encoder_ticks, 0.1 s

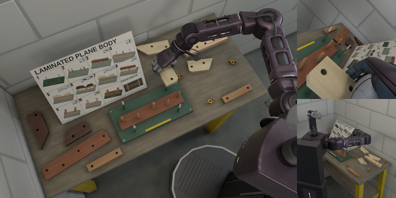R joints 90 62 -101 100 104 -45 -27, 503 -198 160, 0 0 -100, 54 84 1, 53, tips 12 7 105, 17 73 105, 3 73 105, -11 73 103, -23 69 92. Torso joints 719. Base. Camera 324 287 1177, 16 -31 -94, -87 -49 1
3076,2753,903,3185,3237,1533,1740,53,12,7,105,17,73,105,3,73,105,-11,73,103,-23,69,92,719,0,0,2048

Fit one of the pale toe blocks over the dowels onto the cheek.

3069,2734,909,3157,3324,1492,1584,39,12,36,100,17,57,104,3,64,104,-11,68,102,-23,68,92,720,0,0,2048
